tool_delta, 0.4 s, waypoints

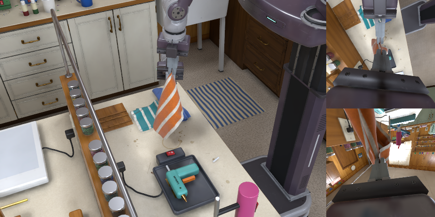R -7 746 993, 0 9 -100, 100 7 1, 3. L 1 651 971, -6 99 9, 98 8 -18, 3. Base. Camera 1780, -3 64 77, 100 4 0

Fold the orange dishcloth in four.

R496489502499496489497 L501498495511495489502 B500500500
